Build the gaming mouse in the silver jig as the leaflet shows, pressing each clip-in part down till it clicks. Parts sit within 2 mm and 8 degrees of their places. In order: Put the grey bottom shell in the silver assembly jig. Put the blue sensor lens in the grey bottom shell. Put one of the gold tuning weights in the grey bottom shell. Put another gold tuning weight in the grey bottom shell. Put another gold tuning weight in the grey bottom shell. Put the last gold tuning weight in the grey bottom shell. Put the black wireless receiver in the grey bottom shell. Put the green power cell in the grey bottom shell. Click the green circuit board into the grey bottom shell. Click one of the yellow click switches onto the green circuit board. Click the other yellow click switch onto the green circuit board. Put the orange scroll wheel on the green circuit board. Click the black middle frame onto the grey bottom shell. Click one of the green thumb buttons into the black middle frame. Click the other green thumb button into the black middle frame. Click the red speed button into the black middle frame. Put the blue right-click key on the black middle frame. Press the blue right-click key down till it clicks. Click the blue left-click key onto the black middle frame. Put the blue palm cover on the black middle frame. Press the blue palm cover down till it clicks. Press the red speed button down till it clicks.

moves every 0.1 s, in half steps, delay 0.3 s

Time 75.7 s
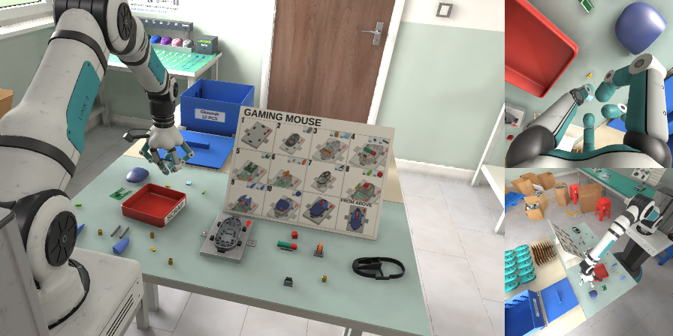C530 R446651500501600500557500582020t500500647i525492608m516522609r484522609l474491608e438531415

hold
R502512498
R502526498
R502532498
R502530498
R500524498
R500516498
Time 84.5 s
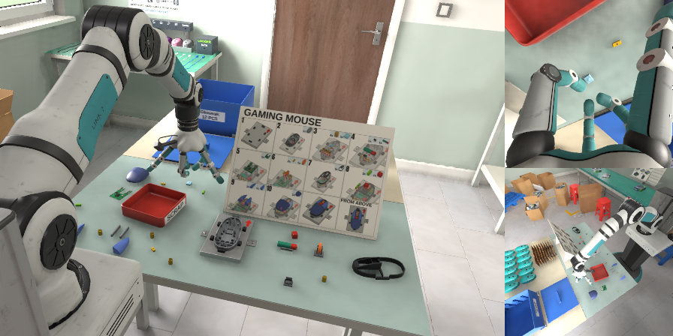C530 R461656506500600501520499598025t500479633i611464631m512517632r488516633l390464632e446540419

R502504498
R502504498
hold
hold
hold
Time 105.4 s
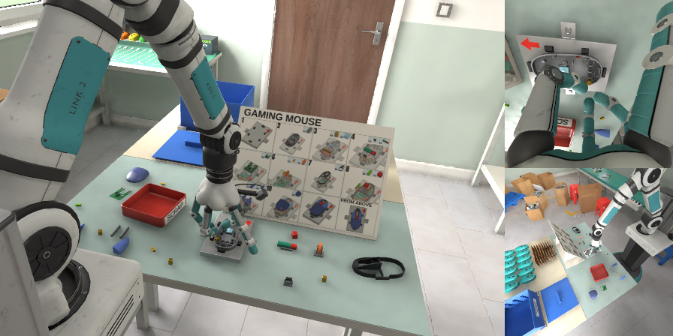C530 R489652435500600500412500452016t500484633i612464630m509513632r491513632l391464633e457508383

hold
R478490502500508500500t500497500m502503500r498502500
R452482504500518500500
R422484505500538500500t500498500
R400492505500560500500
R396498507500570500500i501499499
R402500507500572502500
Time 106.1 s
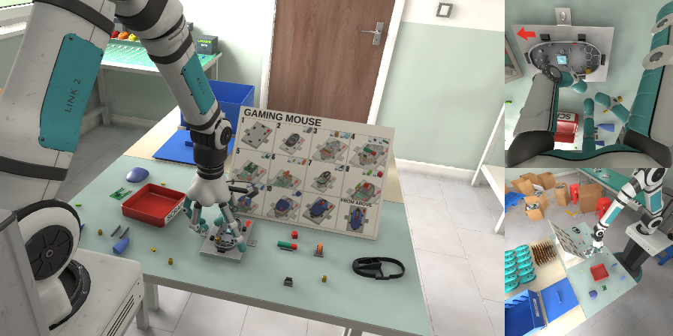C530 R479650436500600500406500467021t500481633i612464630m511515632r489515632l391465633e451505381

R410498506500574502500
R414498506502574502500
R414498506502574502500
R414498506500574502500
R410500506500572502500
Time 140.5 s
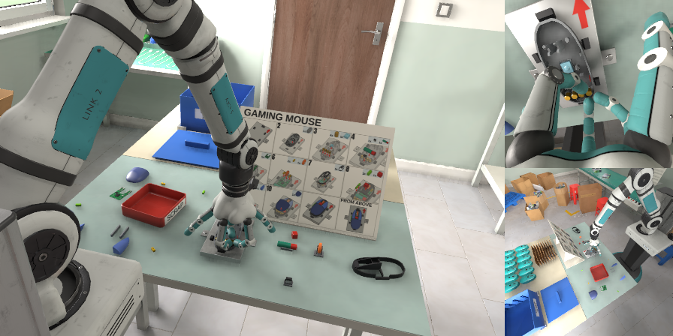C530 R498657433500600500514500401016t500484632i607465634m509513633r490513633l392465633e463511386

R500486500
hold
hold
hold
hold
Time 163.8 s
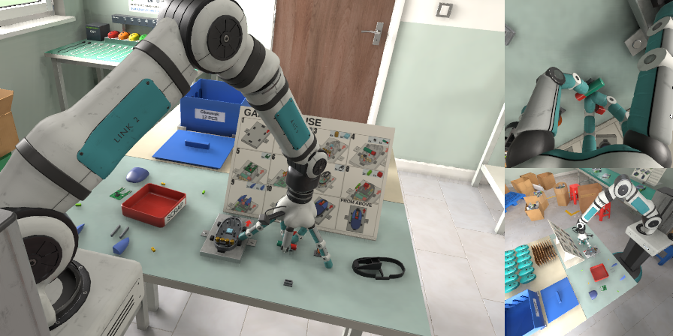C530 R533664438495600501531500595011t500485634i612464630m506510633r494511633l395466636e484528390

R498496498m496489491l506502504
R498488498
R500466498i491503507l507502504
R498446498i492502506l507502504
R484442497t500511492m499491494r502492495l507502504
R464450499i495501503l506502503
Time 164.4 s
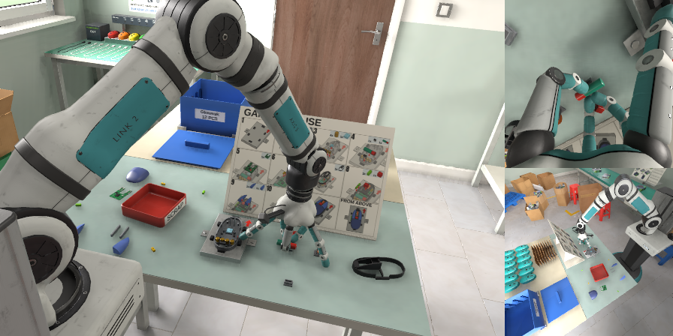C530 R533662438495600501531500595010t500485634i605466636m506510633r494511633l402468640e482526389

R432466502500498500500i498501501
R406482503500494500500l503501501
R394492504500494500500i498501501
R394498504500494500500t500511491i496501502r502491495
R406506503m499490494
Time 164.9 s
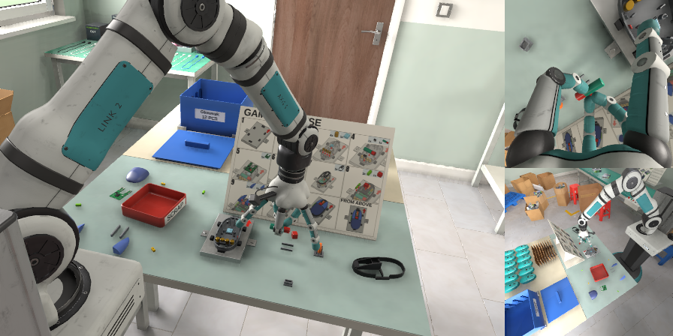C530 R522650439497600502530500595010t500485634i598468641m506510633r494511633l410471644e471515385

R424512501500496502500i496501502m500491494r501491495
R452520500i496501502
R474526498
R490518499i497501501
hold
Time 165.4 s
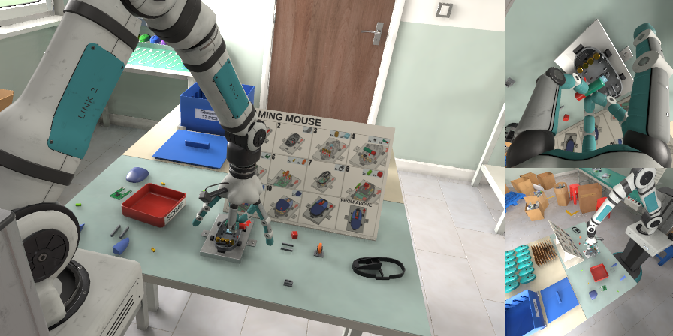C530 R497652440497600501526500597010t500485634i594469643m506510633r493510633l411471645e462511386

Ri498501501m501490494r500491495
hold
R500498498
hold
hold
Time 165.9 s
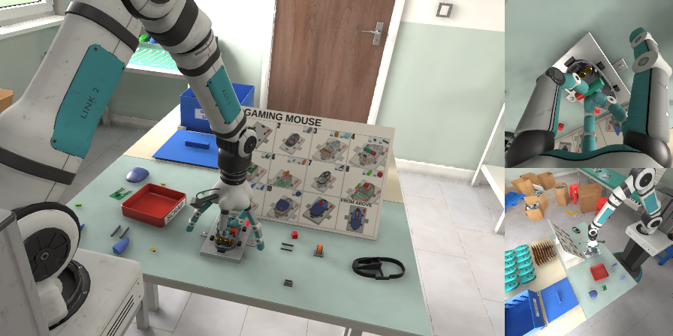C530 R495655440496600501526500597011t500485634i590471645m507510633r493510633l411471645e462512387

R500502498500494500500
R500504500498490502500
R500506500
R502506500500498500500
R500506498
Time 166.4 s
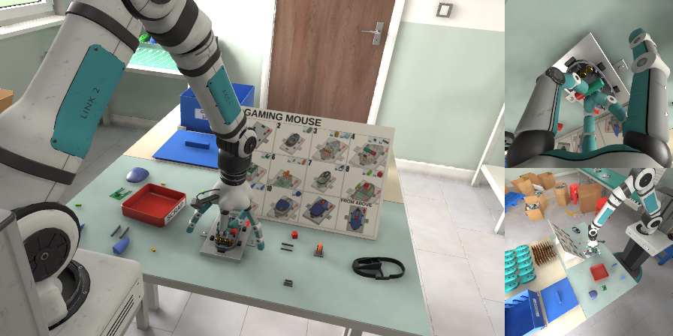C530 R495656440496600501522500598010t500484634i589471645m507510633r493510633l411471645e462512388

R500506498
R500506498
R500506498
R500504498t500513490m501491496r500492496
hold
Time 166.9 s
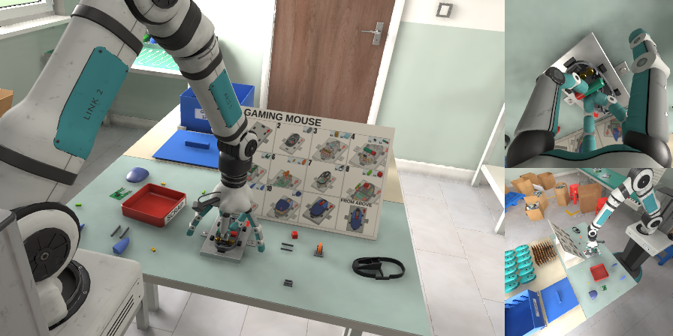C530 R495658440496600500521501598011t500484635i589471645m507510633r493510633l411471645e463514389

Rm501491495
hold
Rt500510492m499494496r500495497
Rt500503498m500498499r500498499
Rt500499500m501500500r500501500
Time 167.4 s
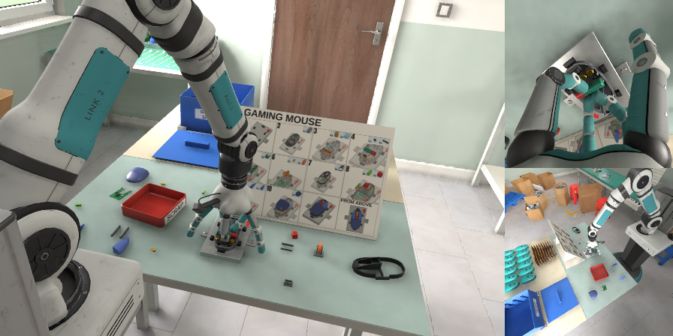C530 R495658440496600500521501598011t500484635i589471645m507510633r493509633l411471645e464514389

Rm501501500
Rt500498500r499501500
Rm501502500r499501500
R500500498t500496500i502499499m502503500r497503500l498499499
Rt500495500m502503500
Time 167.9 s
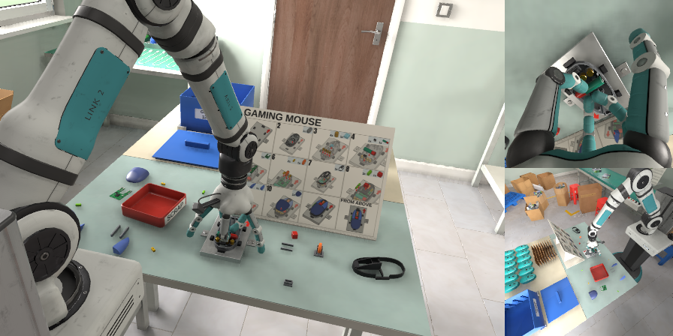C530 R495658440496600500521501598012t500484634i589471645m508510633r492510633l411471645e463514389

Rt500495501r498503500
Rt500495501
R500496498t500496502
R500484498t500496502
R500470498t500497502
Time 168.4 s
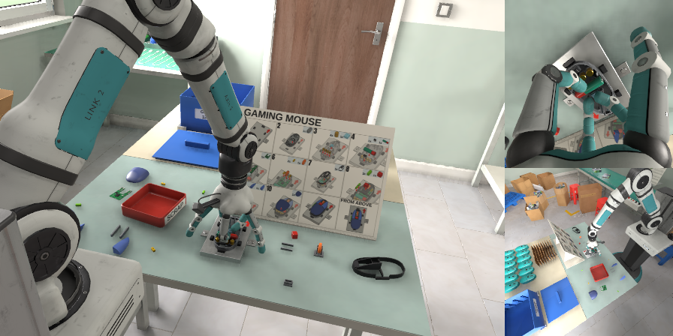C530 R495658440496600500521501598020t500480633i591470644m510513633r490513633l410470644e463514389

R500462498t500501500i507498496m500501500l493498496
R500464498t500504499i513496492l485495492
R500478498t500505499i515495491l486496491
Rt500504499i514496490l488496492
Rt500502499i510497492l494498495
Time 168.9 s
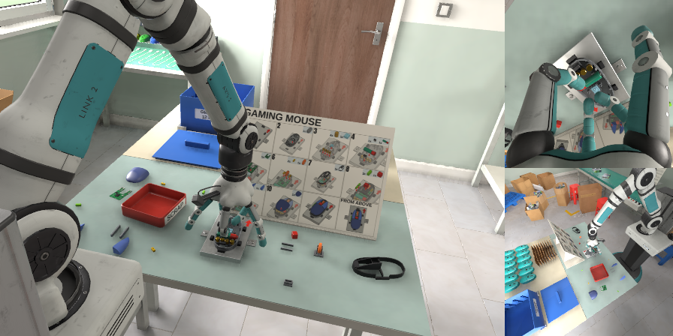C530 R495651440496600501521500598022t500478634i596469641m510514633r490514633l403468641e461510385

Rl491497492
Ri504499496l493498494
hold
hold
R483490510500496500500t500499500r500501500
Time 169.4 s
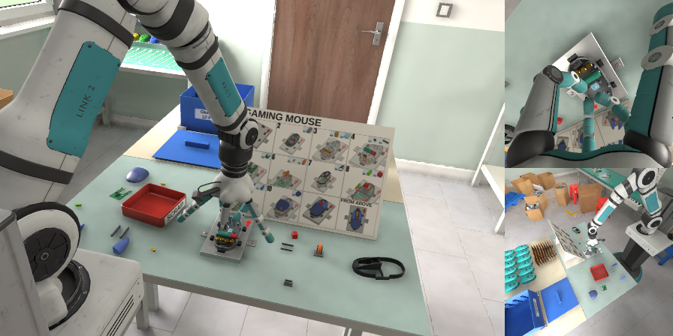C530 R495650440496600500521501598019t500482633i611464631m510514633r490514633l389464631e461510385

R460482522500490500500
R431486536500480498500
R408494549500470498500
R398498553500462498500
R396498554502456498500
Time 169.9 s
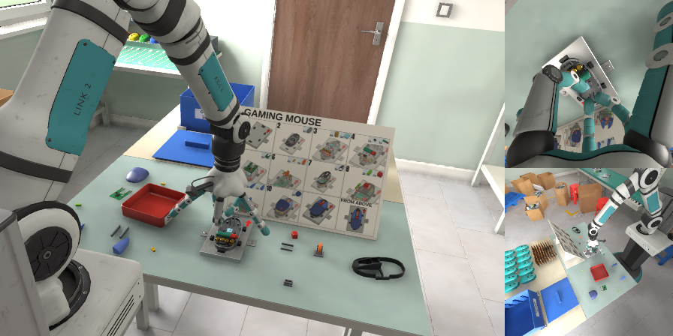C530 R486648445496600500513501599020t500481633i612464629m510514633r490515633l387463629e456509386

R397498556502452498500
R397498556502448498500
R396498554502448500500
R396498554502448500500
R398498553502448498500
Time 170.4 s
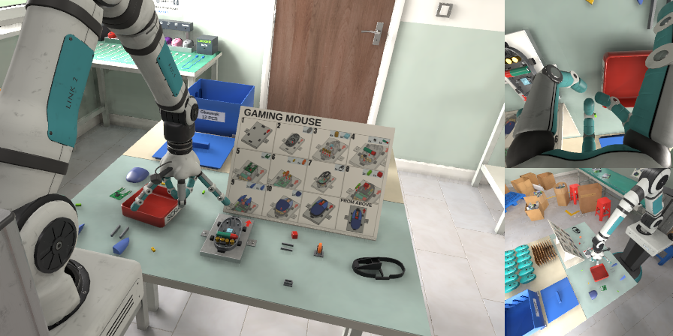C530 R457648460500600499470501595020t500481633i612464629m510514633r490515633l387463629e443510393

R399498555504450500500
R398500553504452500500
R402504553504456500500
R414518546502464500500
R431530536502474500500
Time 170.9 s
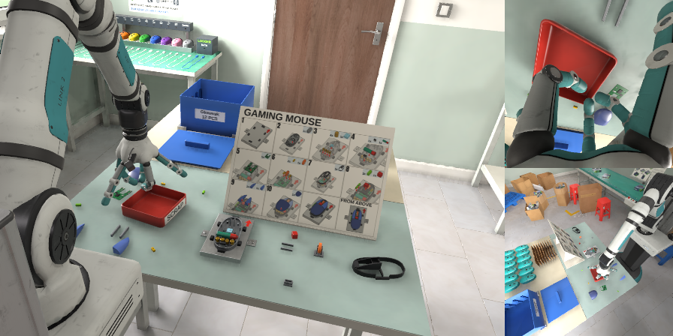C530 R428648476502600501428501569020t500481633i612464629m510514633r490515633l387464629e430515401

R460538522502484502500
R486538505502492502500
R500524498502496502500
hold
hold
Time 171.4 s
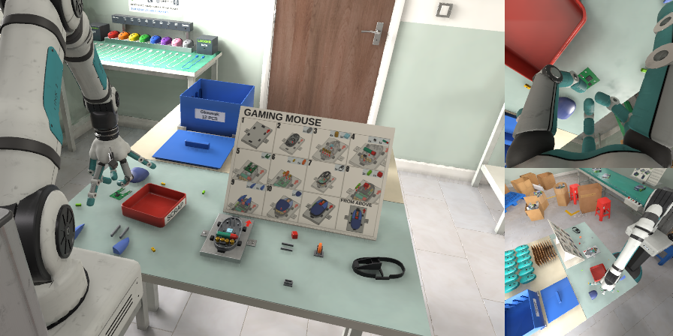C530 R412657484502600503414500552020t500481633i612464629m510514633r490515633l387464629e422524409

hold
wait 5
R502496498
hold
hold
hold
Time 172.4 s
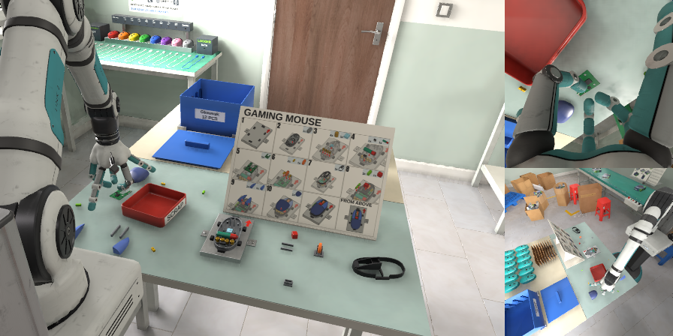C530 R412658484501600503414500551020t500481633i612464629m510514633r490515633l387464629e422524409

R502518500
R502536504
R502536502
R502526498
R502512498
R502502498
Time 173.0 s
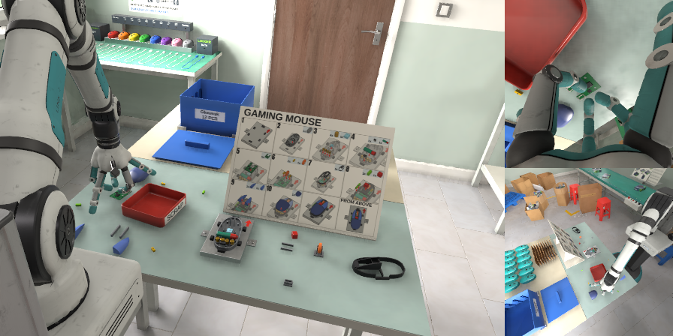C530 R412663485501600503414500551020t500481633i612464629m510514633r490515633l387464629e422528412

Rm501501500
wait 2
Rt500504500m498497500r502497500
Rt500505500m497496500r503496500
Rt500505500r503496500
Rt500505500m497496500r503495500
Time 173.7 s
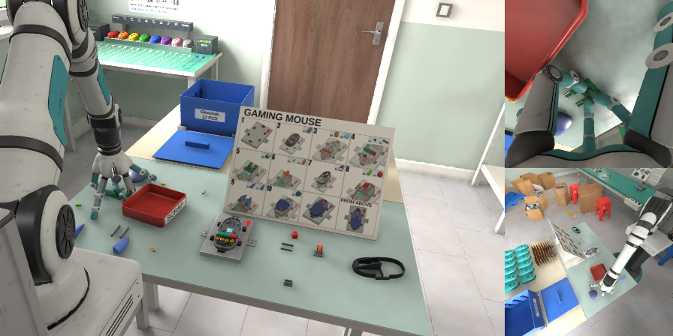C530 R413666485501600503414500551020t500482633i612464629m511515632r490515633l387464629e422529413

Rt500505500m497496500r503495500
Rt500501500m497496500r503495500
Rt500501499m499499499r501499499
Rt500504496i499500501m498497496r503497496l501500501
Ri498500502l503501502
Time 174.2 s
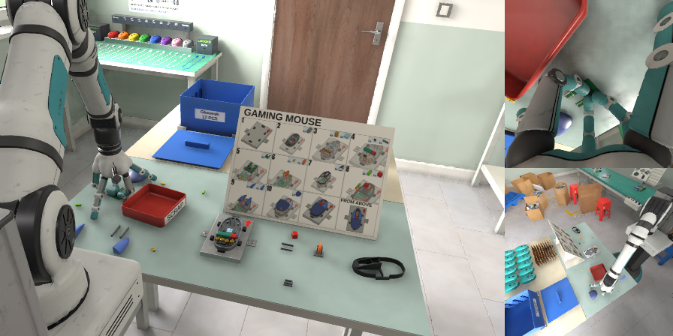C530 R413665485501600503414500551008t500488633i612464629m507510633r493509634l387464629e422529413

Rt500505497i497501503m497497497l504501503
Ri496501504r502497498l503501503
Ri495502504l505502504
Ri494502505
R500496498i495501504l503501502
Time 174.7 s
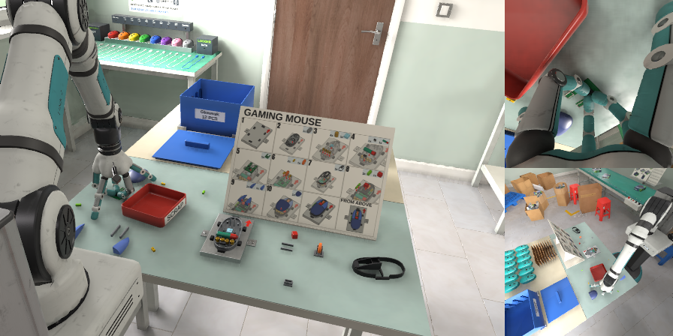C530 R413666485501600503414500551007t500488633i610464631m507510633r493509633l391465632e422529413

R500490500i495502504l502500501
R502486500
R502484498t500505497i496501503m497495496r503497497l502501502
R504470496t500505496i497501502l502501502
R506446495500498500500t500506496i496501503m496494496r504496496l503501503
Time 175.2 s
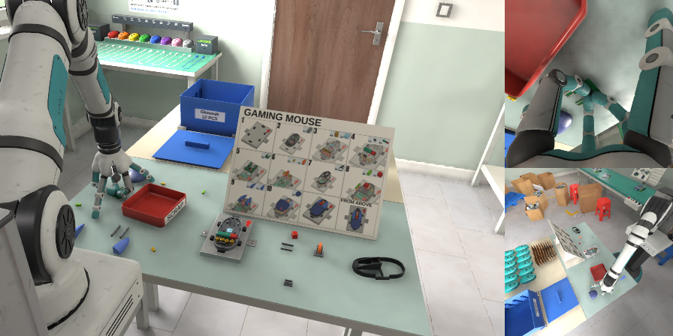C530 R412664485501600503414500551007t500489633i605466636m507510633r493509633l396466636e422528412

R529432485500496500500t500506495i496501503m496494495l504501503
R563436468500494500500t500507495i496501503r505495495l503501502
R590454454500492500500i496501502m495493494l501500500
R604478448500490500500t500508494l501500500
R608494448498488500500i497501502m495492493r506494494l503501502
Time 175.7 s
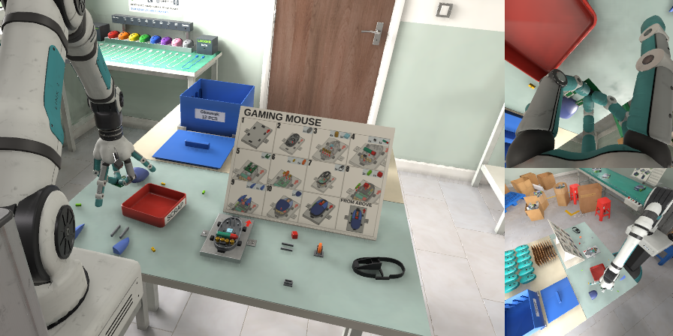C530 R419651482501600504413499548007t500489633i600467639m507510633r493509633l400467640e426519404

R608498446498488498500t500509493i496502502l505502503
R608498446500488498500i495502503m494491492r506493493l506502503
R608498446500488500500
R610498446500490500500t500510492i496501502r507493493l505502502
R610498446500490498500
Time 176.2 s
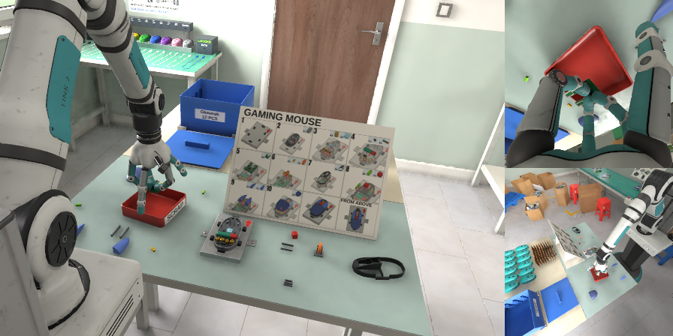C530 R449648468501600503408499538007t500489633i594470643m507510633r493509633l405469642e439512396

R608498446500488498500i497501501l503501502
R608498446500490498500
R602502449500492498500
R590508454500492498500
R569518466
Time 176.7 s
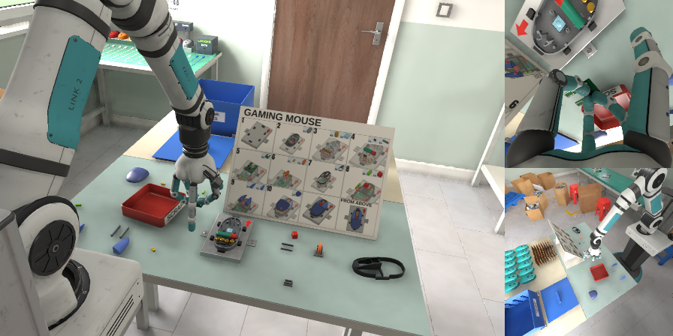C530 R479648454500600504404499529007t500489633i589471645m507510633r493509633l409471644e452509389

R542526478498498500500
R519524488
R506512495500500498500
hold
hold
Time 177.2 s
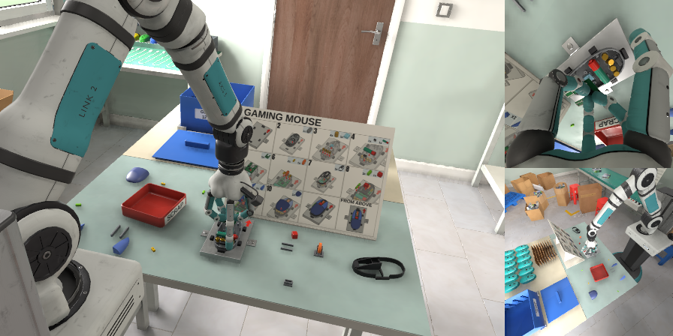C530 R495653446500600503403499524007t500489633i589471645m507510633r493509633l410471645e461512388

Rm494490491r507494493l501500500
hold
hold
hold
hold
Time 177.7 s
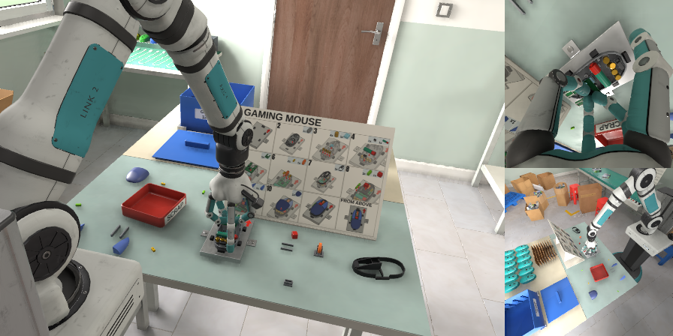C530 R495654446501600503403500525007t500489633i589471645m507510633r493509633l411471645e461512389

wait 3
R500506498502498502500
R500514498504496502500
R502518498
R500516498
R500512498502500500500
R500506498
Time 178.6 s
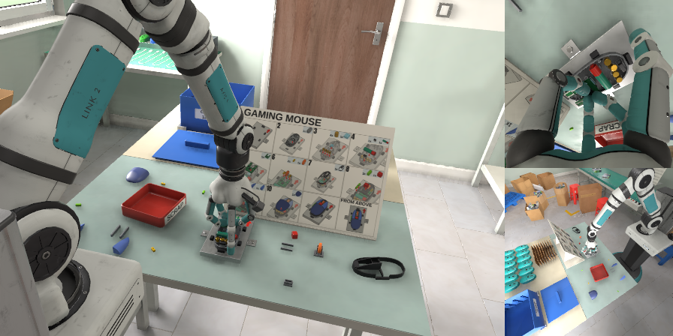C530 R496656446500600505403499523007t500489633i589471645m507510633r493509633l411471645e462514390

R500504498
hold
R500502498
hold
hold
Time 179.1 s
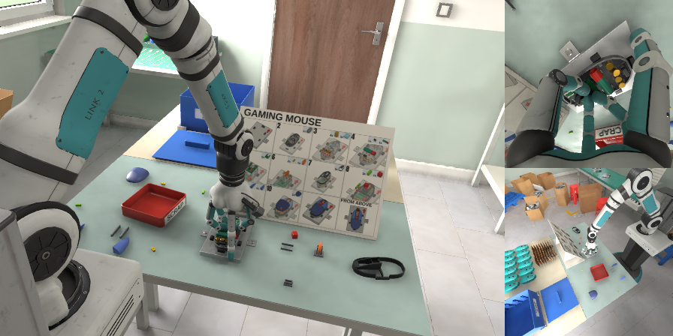C530 R496659446500600506403499523007t500489633i589471645m507510633r493509633l411471645e463514391

R500500498504500500500
R500502498508500499500
R500502496
hold
R500502498t500509493m494489491r508495494
hold
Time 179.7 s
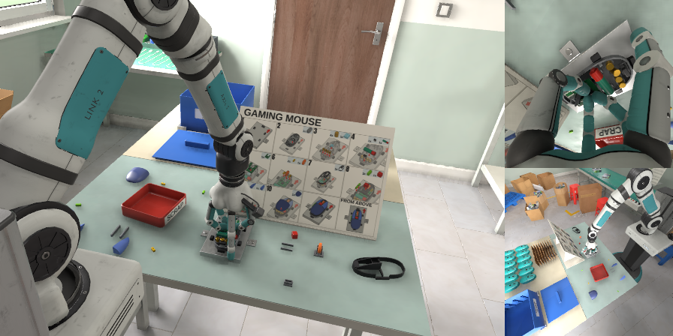C530 R496659446500600508403498523007t500489633i591471644m507510633r493509633l411471645e463514390

Rt500507495m495492493r506496496
Rt500503499i499500500m498497498r502499499
Rt500499500i499500500m500501500r499500500
Ri499500500r499501500
Rt500498500i500500501m501501500
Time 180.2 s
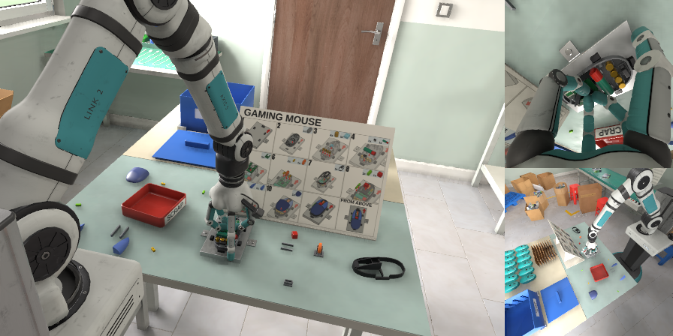C530 R496659446500600508403499523007t500489633i591471644m507510633r493509633l411471645e463514390

Rt500498500m501502500r499502500
Rt500496500i501500500m503504500r498503499l498499499
Rt500494501i499500500m504505501r498504500
Rt500494501i499500500m503505501
Rt500495501m503504501
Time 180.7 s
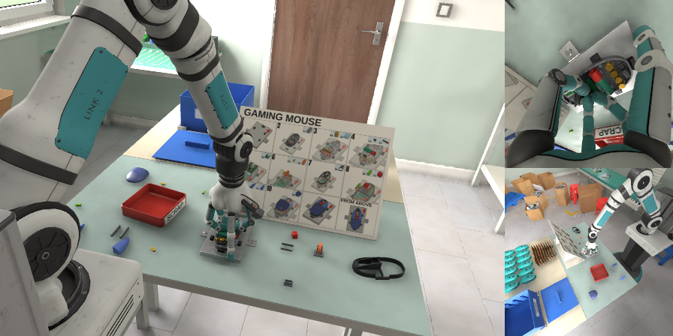C530 R496659446500600508403498523009t500488632i593470643m508511633r492510633l411471645e463514390

hold
R500498498502504500500
R500494500502508500500t500499500i519493487m501500500r501499499l478493485
R500492500500516500500t500504498i517494489m498497498r503497497l480494487
R500490498500522500500t500508495i509497494m495494495r504494494l489497493
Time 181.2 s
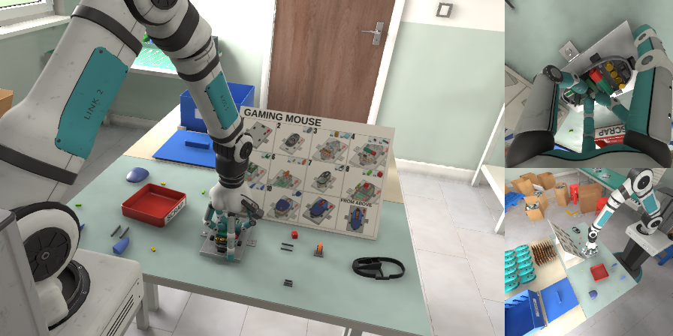C530 R495659446500600509403498523019t500482632i593470643m511515632r490513633l410470644e462514390

R500492498500516500500t500509494i497501503m494492494r505493494l506502504
Rt500499502i504499496m500500502r498502502l495498496
hold
hold
Rt500500501m500500501r500500501l497499497
